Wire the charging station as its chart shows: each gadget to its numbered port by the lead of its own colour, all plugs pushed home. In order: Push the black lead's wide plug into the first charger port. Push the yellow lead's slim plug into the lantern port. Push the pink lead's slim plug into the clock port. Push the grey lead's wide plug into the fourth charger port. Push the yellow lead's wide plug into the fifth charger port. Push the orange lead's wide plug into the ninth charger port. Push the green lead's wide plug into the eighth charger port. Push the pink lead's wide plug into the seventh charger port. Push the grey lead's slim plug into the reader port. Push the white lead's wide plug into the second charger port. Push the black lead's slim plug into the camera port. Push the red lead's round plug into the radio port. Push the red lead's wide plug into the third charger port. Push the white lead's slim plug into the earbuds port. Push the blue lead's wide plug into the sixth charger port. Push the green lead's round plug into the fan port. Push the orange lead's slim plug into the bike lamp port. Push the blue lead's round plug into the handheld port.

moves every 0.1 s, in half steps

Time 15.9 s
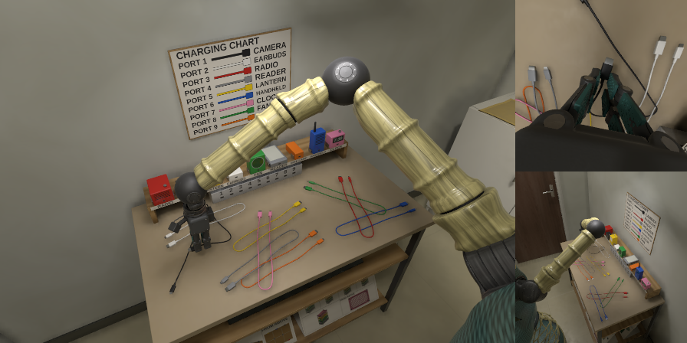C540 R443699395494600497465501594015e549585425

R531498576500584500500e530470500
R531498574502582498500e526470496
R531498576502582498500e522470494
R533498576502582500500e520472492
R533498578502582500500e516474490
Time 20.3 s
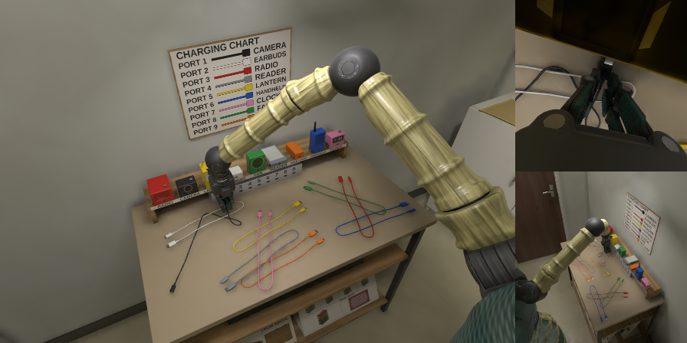C540 R455710445495599510591500542015e552579424

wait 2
R500498500
R500498502
R498498504
R498498504
hold
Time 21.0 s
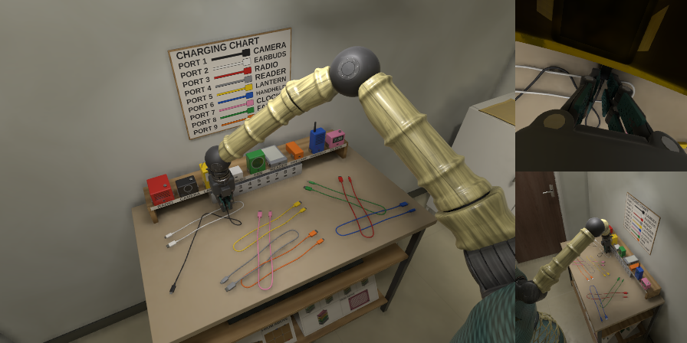C540 R455710445496599509591500542015e552579424

hold
R498500504
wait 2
R496498504
hold
R498496504
hold
R500498504
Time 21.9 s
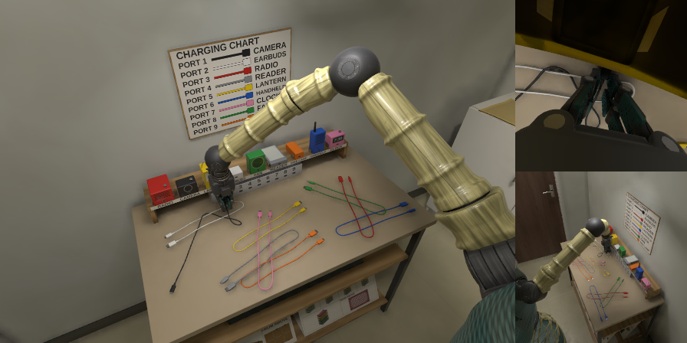C540 R455710445496600509591500542015e552579425

R500498506
R500500506
R500500504
R498502504
R498504504
hold
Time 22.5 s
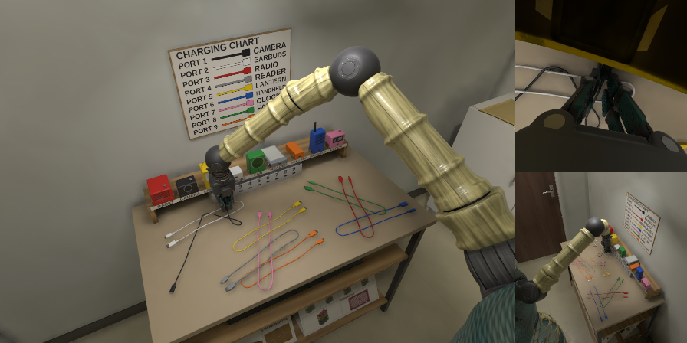C540 R455710445496599509591500542015e552579424

R496502504
R494502502
hold
R494500504
R496498504
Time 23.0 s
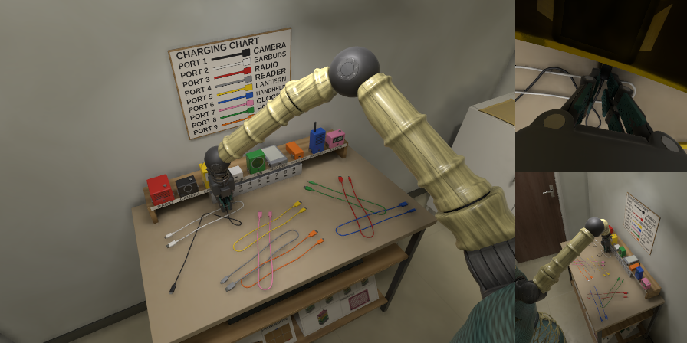C540 R455710445496599510591500541015e551579424

R494496502
R496494504
R498494504
R498492504
R498492504
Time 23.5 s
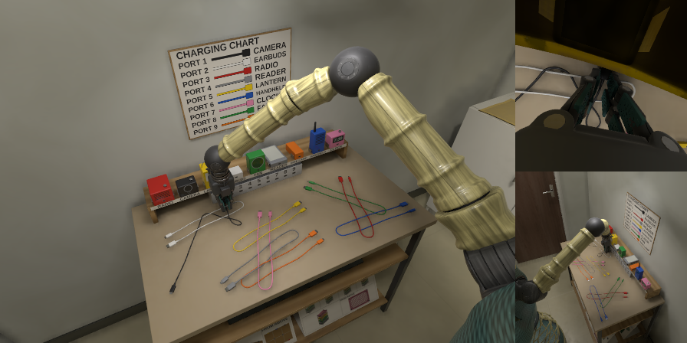C540 R455709445496600509591500542015e552579424

R500492504
R500496504
R502500506
hold
R504502506
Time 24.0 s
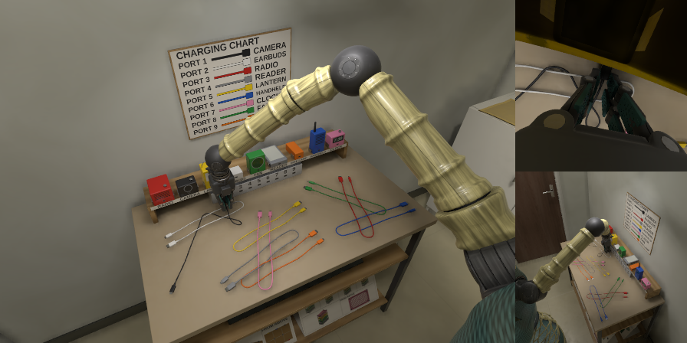C540 R455709445496599509591500542015e553579424

R504506506
R500506504
R498502502
R498500504
R498500504
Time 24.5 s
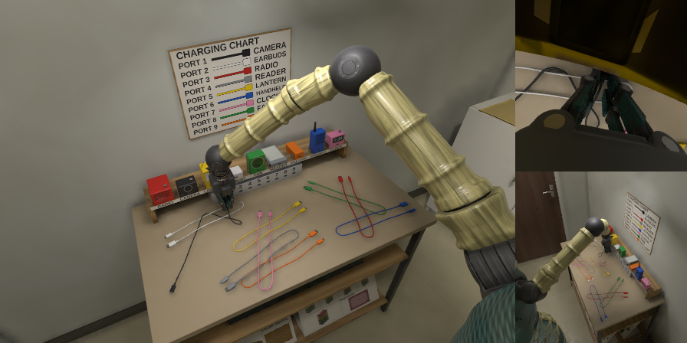C540 R456709446496599510591500542015e552579424

R498500504500500502500
R498500506
R498500506
R498500506500500500500
R496500506
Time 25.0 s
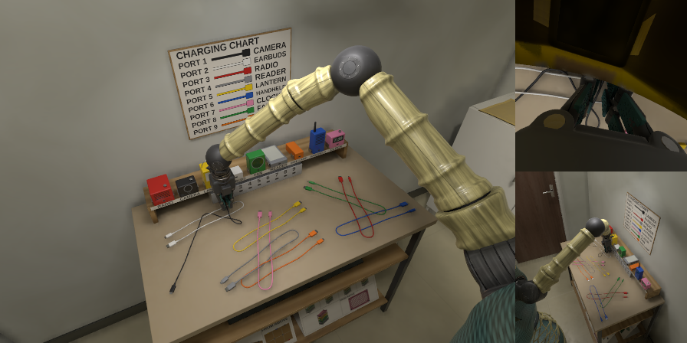C540 R455709446495599509591501542015e553579425

R496500508500500500500
hold
R496500508500500500500
R496500508
R496500510500500500500
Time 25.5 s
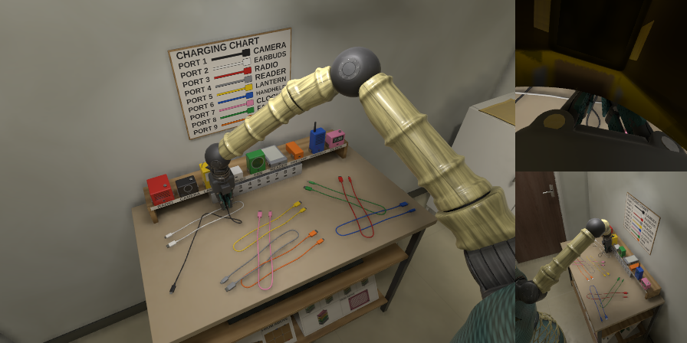C540 R455709447496600509591500541015e553580425

hold
hold
R498500508500500500500
R496500508502502500500
R496498508504502502500
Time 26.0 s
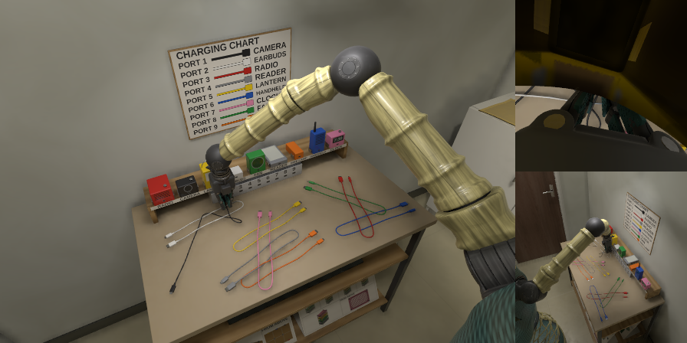C540 R455709447494599510591501541015e552579424

R498498508504500502500
R498498508504500502500
R496498510504500504500
R500500500500500500500
hold
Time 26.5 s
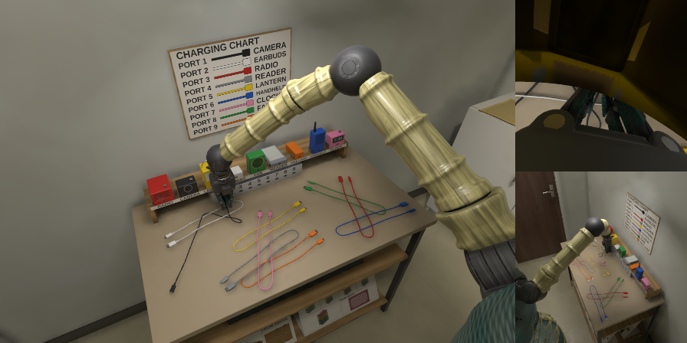C540 R455709447493599510591502541015e553579424

hold
hold
hold
hold
R500500504500500498500
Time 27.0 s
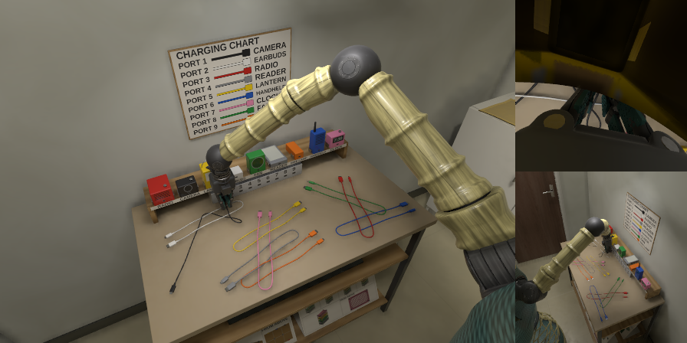C540 R455709447494599511591501541015e552578424

R498500506
R496500508502500498500
R500500500500500500500
R500500500500500500500
hold
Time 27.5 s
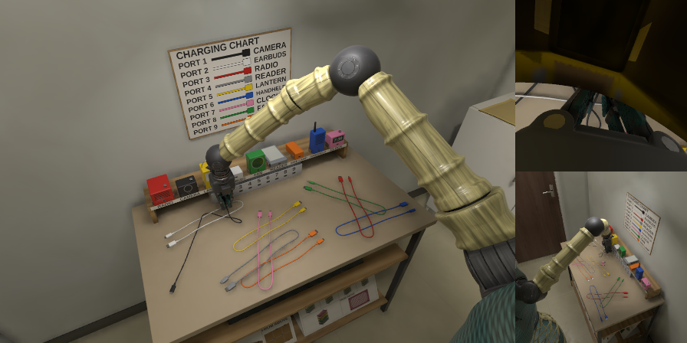C540 R455709447494599511591501541015e552578423

hold
hold
hold
R502500498500500498500
hold
R502500496
hold
hold
R500498498500500500500
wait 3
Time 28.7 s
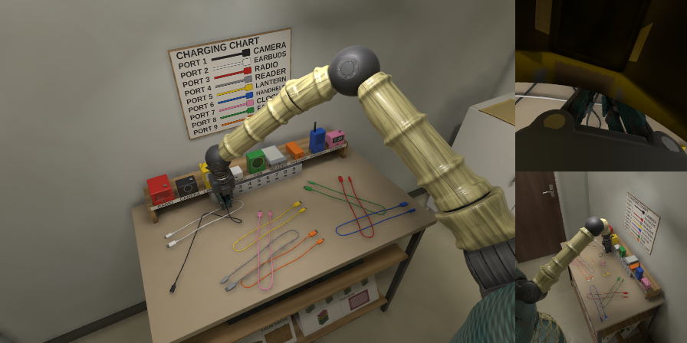C540 R455709447495599511591500542015e552578423

R502498498500500500515
R502496496
R504478494500502500500
R512460492500506498500
R546454487500526498500
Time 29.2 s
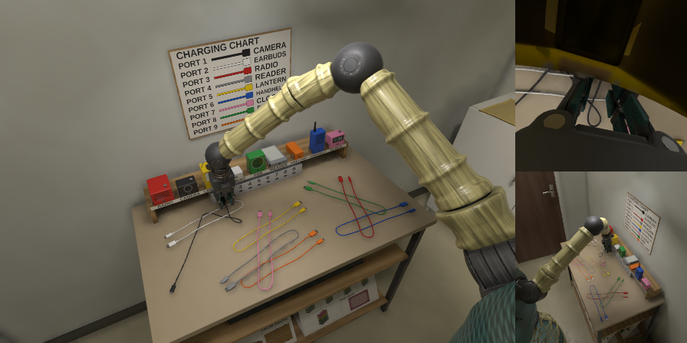C540 R456705447495599511592500540030e553575422

R584460481498548498500e548436479
R610474478496562500500
R626490478494570500500
R630498478494574498500e549436465
R630498478494576498500e547442465
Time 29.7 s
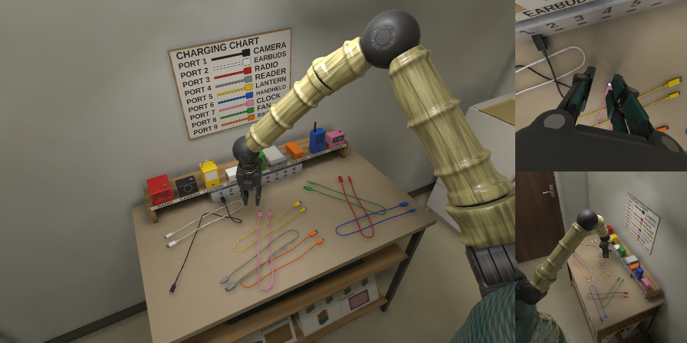C540 R485700441501600508599501485030e567557414

R632500478496576500500e547444463
R630500478496574500500
R622506480496570500500
R608512482496562500500e528470472
R574528487496542500500
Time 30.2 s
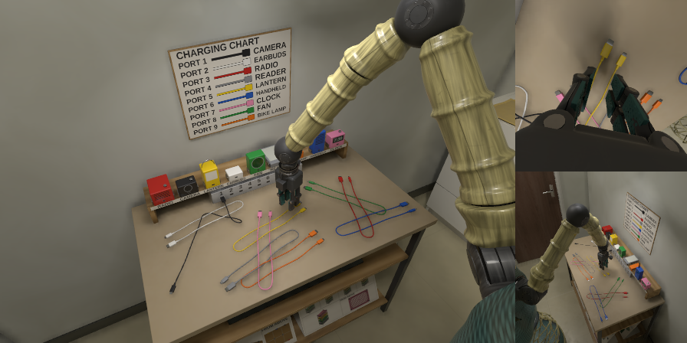C540 R518701436502600503569501427030e578545405

R538536495498522498500
R512534498500510498500
R502520498
R502508498
hold
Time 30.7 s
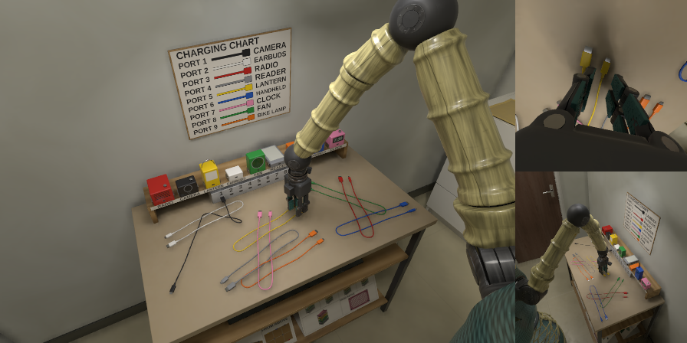C540 R523708436503600502560500420030e575546405

hold
hold
R502508500500498500488
R504518500
R502522500
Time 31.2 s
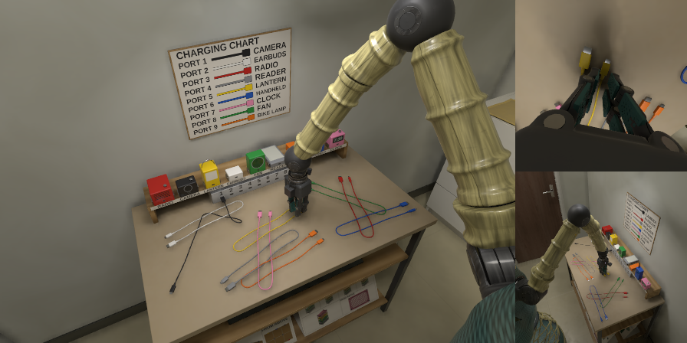C540 R523710436503600502561500421018e573548406

R502520500
R502516500
R500510500
R498504500
hold
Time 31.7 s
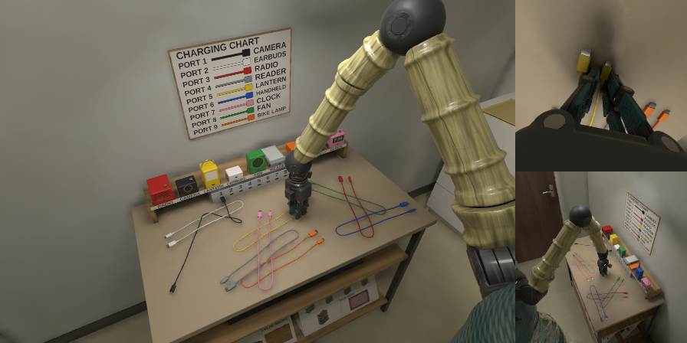C540 R523713436503600502561500421018e571550408

R500504498
hold
R500504498500500498491
R500504500500500498482
hold
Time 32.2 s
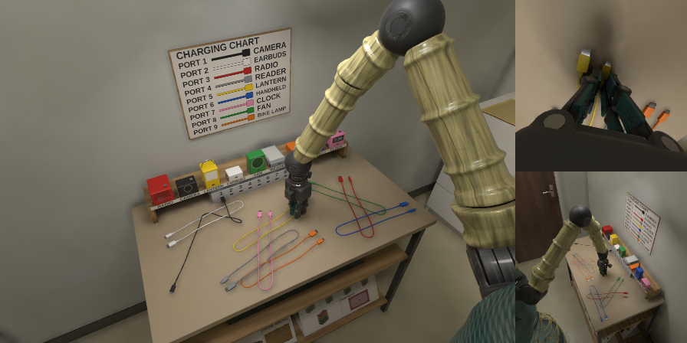C540 R523713436503600502561500421011e571550407

R500502498
hold
hold
R500500498e506502506
R500484498
R496462500500498500500
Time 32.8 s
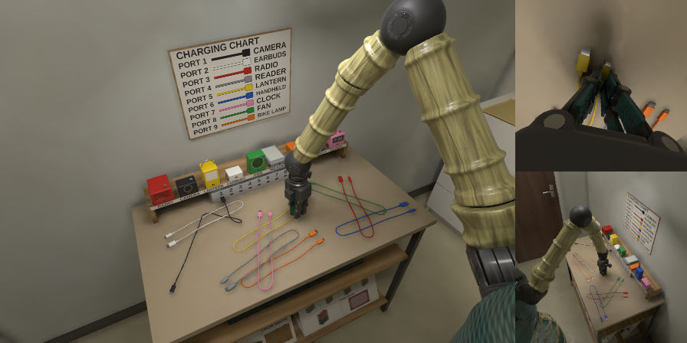C540 R523712436503600502561500421011e572549407

R482436498500488500500
R460424497500476500500
R424436499500458500500e520496506
R392458500500442500500e500520530
R378472500500434500500e481536540
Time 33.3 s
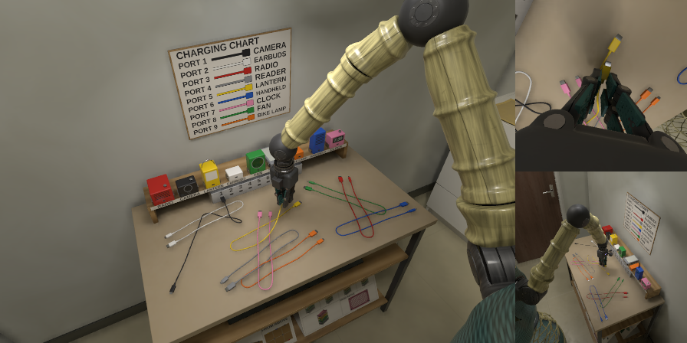C540 R508696436503600503582500443011e578546407

R376474500500432500500e475542542
R378472498500430502500
R376472498498430502500
R376474498498430502500e459554535
R376476500500432502500e456558533
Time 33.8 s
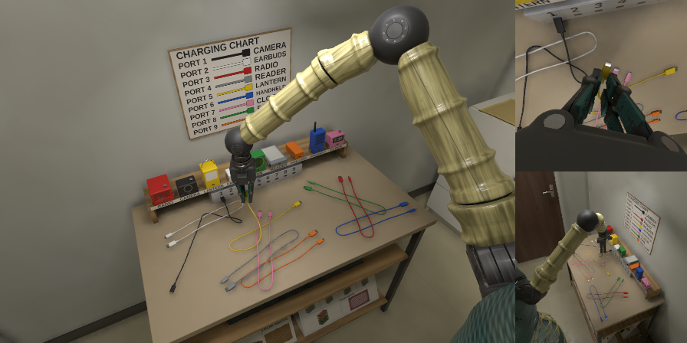C540 R474689435501600503600499505011e569559417

R388484508500440502500
R404492517500450502500
R434506523500468504500
R464516527500486504500
R486516522
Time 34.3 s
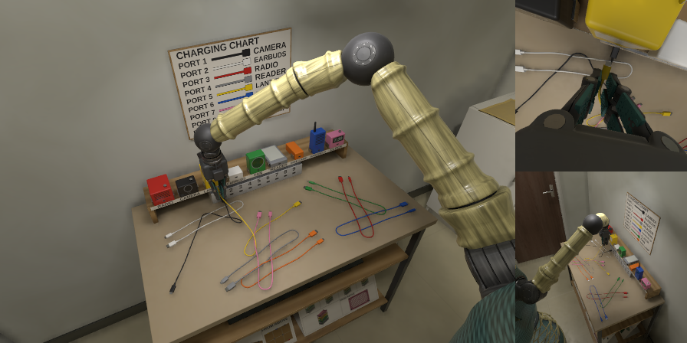C540 R453688440499600503591500542011e557572422

R494510514
hold
R500500500
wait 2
R498498500
R496496504500500498500
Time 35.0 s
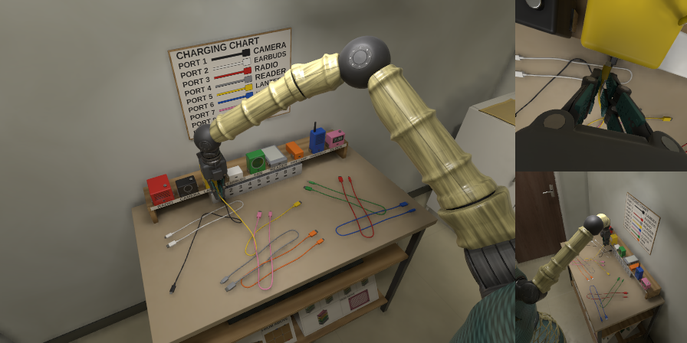C540 R452690442498600503591500541011e556573422

R494496506498500498500
R492496506
R494498508e498512508
R496498508
R496500508
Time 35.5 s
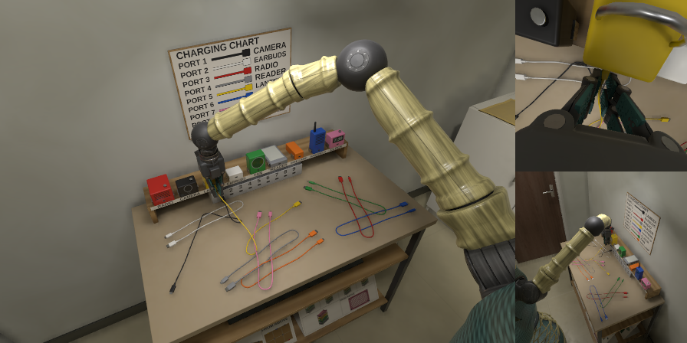C540 R450689444499600502591500541011e555576424

R496498508
R496498508
R496500510500500500500
R494500512
R494500512
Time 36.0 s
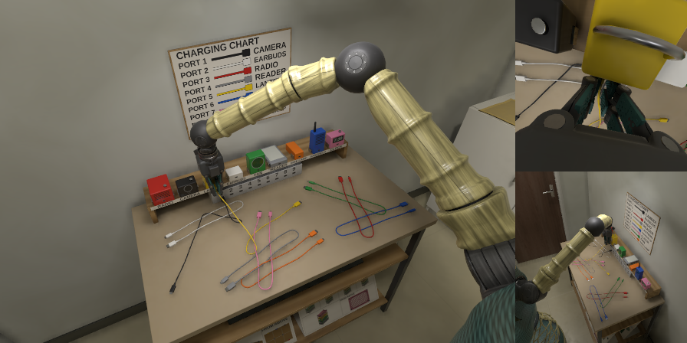C540 R449689445500600501591499541011e554577424

R494500512
R496500512
R494500514
R500500500502500500500
hold
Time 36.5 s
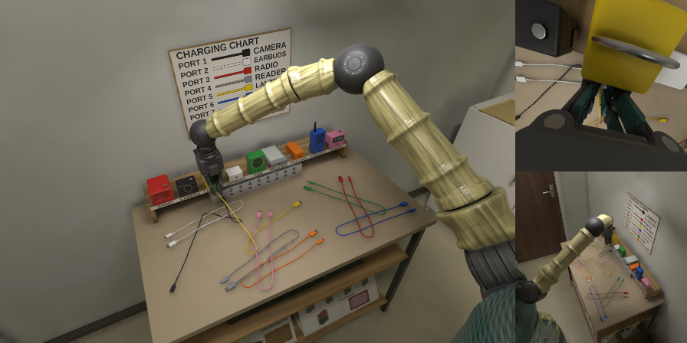C540 R449689446501600500591499541011e554577424

hold
R500500502
hold
hold
R502500500502500502500
R502500498
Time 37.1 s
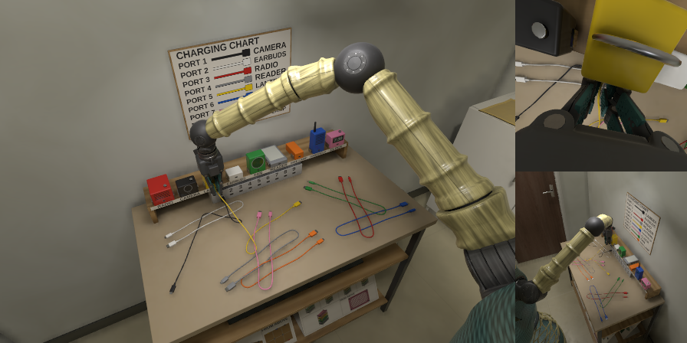C540 R449689446500600502591500542011e554577424

hold
hold
R502498498500502500519
R502496498
R508480494
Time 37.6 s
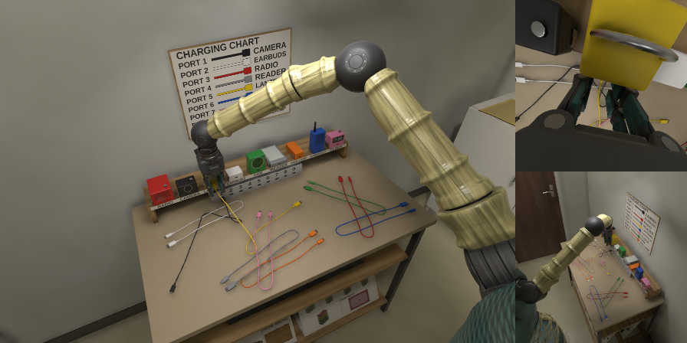C540 R449689446499600502591500541031e555576424

R520462488500504498500
R558462475498516498500
R595474465498528500500e578442499
R621488460496536500500e592438497
R627496458496538498500e590440491
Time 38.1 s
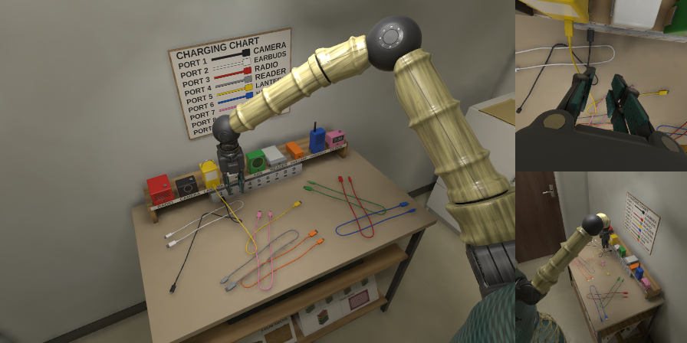C540 R471682438499600500598501520030e570563422

R629500458496538498500e588442485
R623504460496536498500e580448481
R598524467496530498500e550468485
R566546477498520498500e518488494
R534560488498510496500e490506504
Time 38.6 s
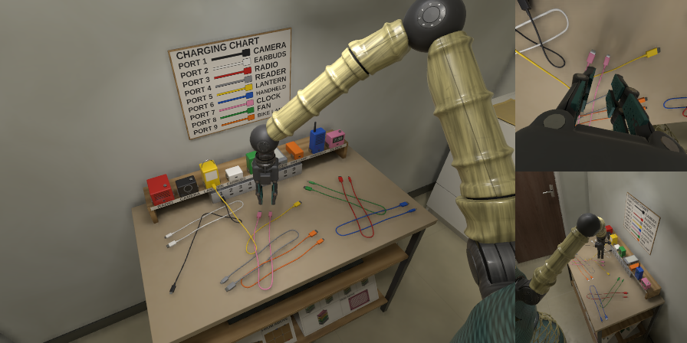C540 R496689430499600498600500494030e587552419

R512558496e472518510
R502556498e468522510
R500554498500500500500e468522510
R500550498e472520510
R500544498e474518508
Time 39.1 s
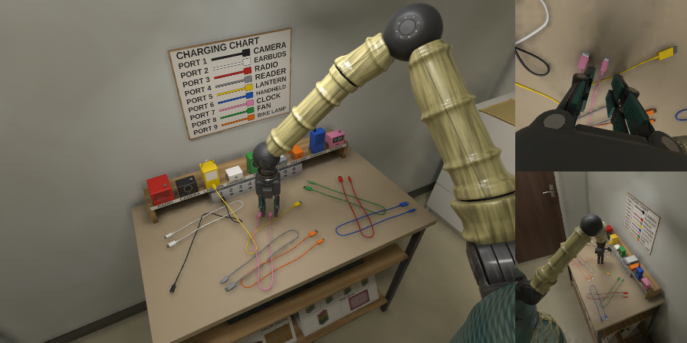C540 R497704430500600497600499494030e579558421

R500532498e480514506
R500520498e488508504
Re496504502
hold
hold
R500500500
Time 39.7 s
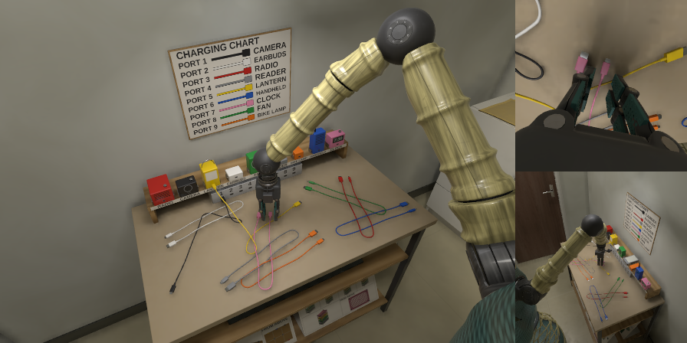C540 R497708430500600497600499494030e576560422

hold
hold
R500508500500500500488
R500516500502500502500
R498520500
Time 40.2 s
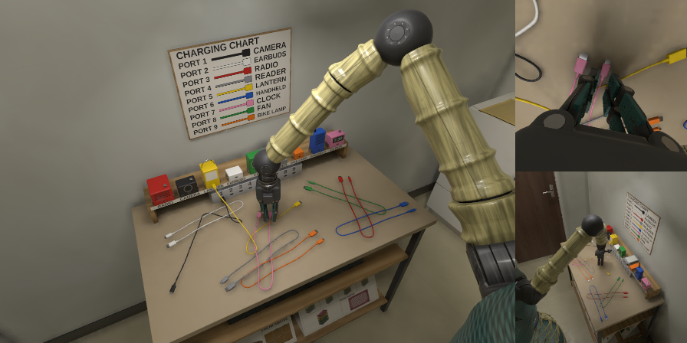C540 R497710430500600498600500494018e575561422

R498518498500498500500
R500514498
R502510500
hold
R500504500
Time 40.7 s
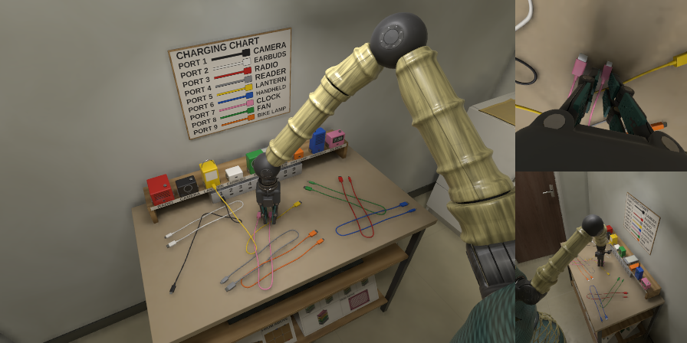C540 R497713430500600497600500495018e573562423

hold
hold
R500504500500500500491
R500504500500500500491
R500502500502500500492
R500502500502500500494
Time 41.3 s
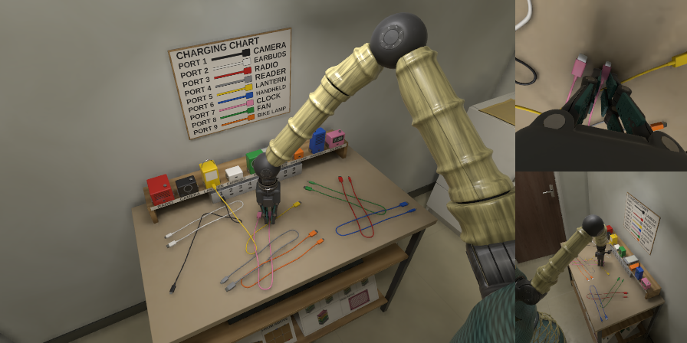C540 R497713430500600498600500495012e573562423

R500502500500500500494
R500502500500500502494
hold
hold
R500490500
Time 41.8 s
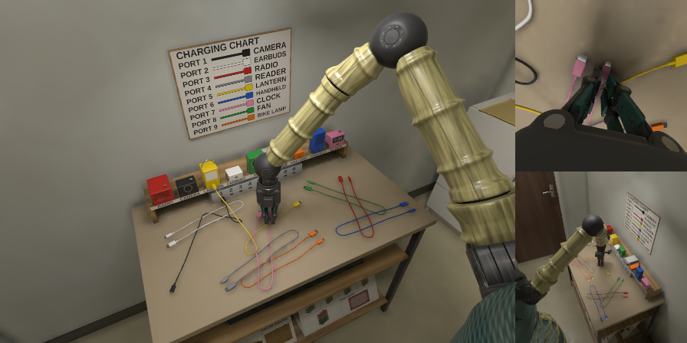C540 R497713430499600498600500495011e573562423

R500470500e520488498
R512448508e544478501
R534430522500496498500e570472503
R561434543500490498500e594476511
R587458561502486500500e606488522
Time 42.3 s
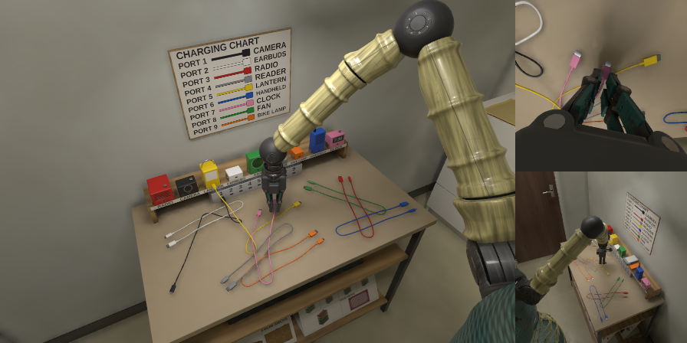C540 R504699435500600498600500498011e588556424

R601476573502484500500e610496524
R607482578502482498500e584484499
R607482576502482498500e548462469
R607480576504482498500e525452452
R609478576504482498500e505450444
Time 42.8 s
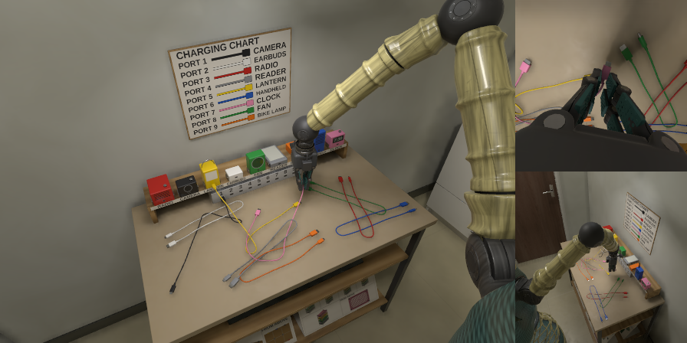C540 R532694456499600499599501514011e609550421

R609478576504482498500e491456444
R607480578504482498500e485464452
R607480580502484498500e487474464
R607478578502484500500e490482476
R607480578504482500500e494488484
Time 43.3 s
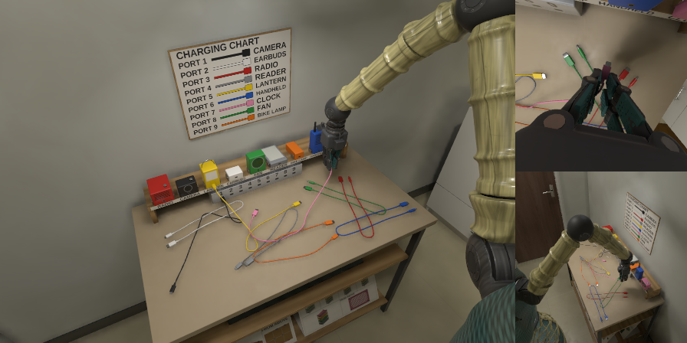C540 R560688477498600501596501530011e609542411

R601484577504482498500e498498498
R589490577502484498500e502508512
R563500571502490500500e492516520
R529514556502494500500e472522526
R503518538e462522521
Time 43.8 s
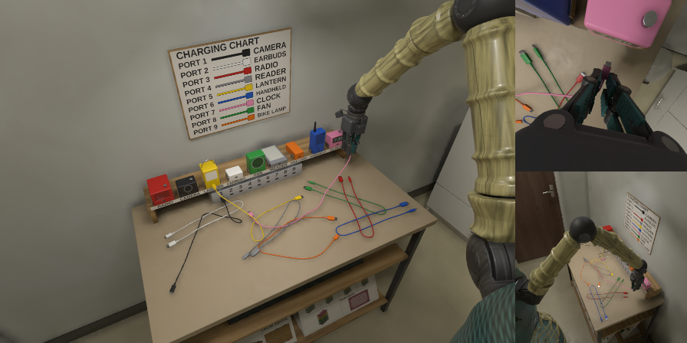C540 R580687496498600502591501541011e608545415

R492514522e466514514
R494506510e478508506
Re492502502
hold
hold
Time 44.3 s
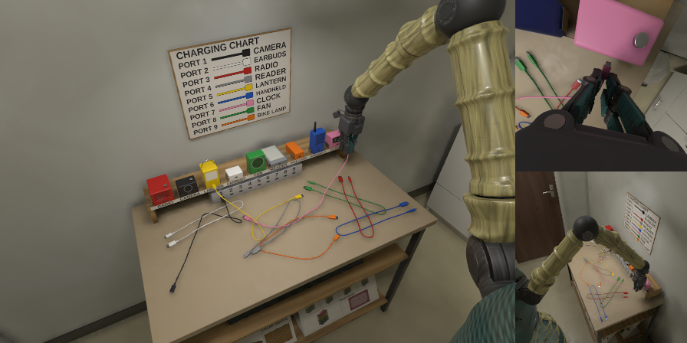C540 R579689500498600503591500541011e603547417

R500500498
hold
hold
hold
hold
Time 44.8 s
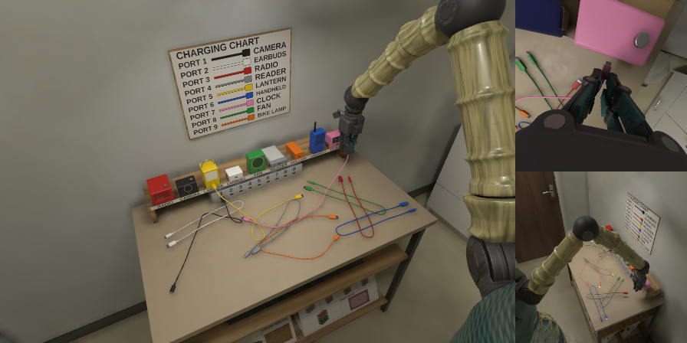C540 R579690500498600503591500541011e603547417

hold
R498498500
R494496502500500498500
R492496502498500498500
R490496502496500498500e478504500
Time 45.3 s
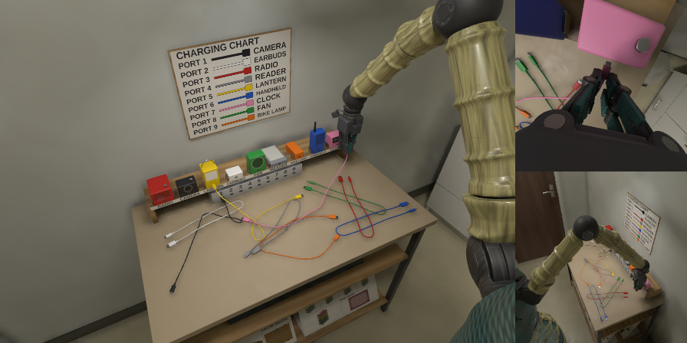C540 R577689500499600502591500541011e602547417

R490496502e474504500
R492498504e476504500
R496498508e480504500
R498498508e480506500
R496498508e480506500
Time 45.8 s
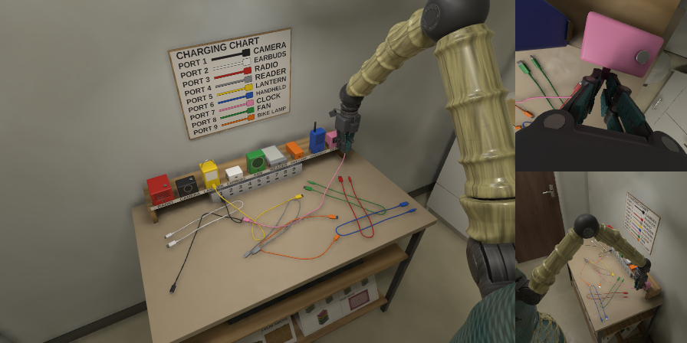C540 R576689501500600501591500541011e595548417

R496498510e478506500
R494498512e480506500
R494498512
R494498512
R494498512
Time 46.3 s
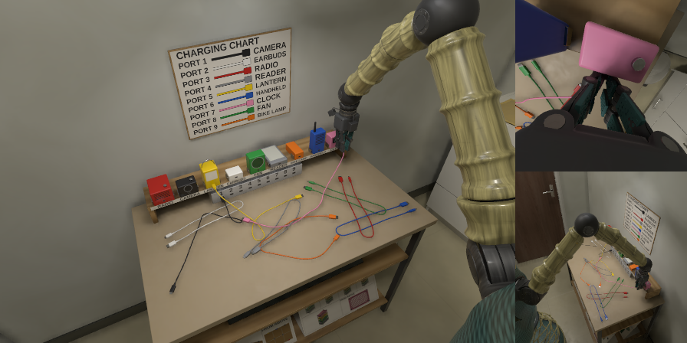C540 R575689503500600500591500541011e592550417

R494498514
R500500500500500500500
R498500500504500500500
hold
hold
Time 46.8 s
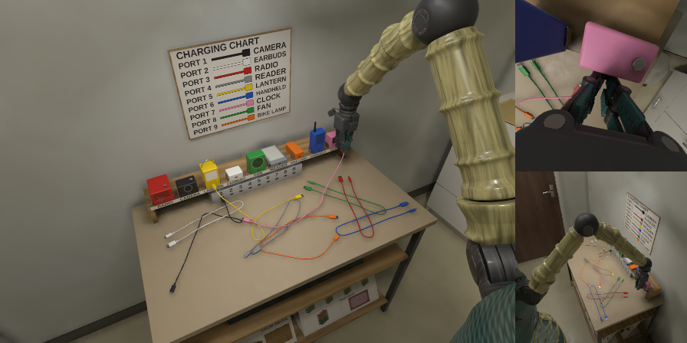C540 R575689503501600501591499541011e591549416

hold
hold
R498498498
R500498496502498502500
hold
hold
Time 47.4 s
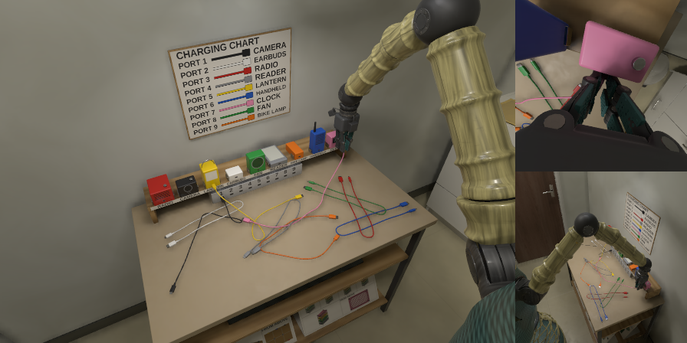C540 R575689503500600501591500542011e592549416

R498498496500500500519e492500498
R498494496e484500494
R496478490500498500500e478492482
R490464480500494500500e484480470
R467464452500478500500e493468458
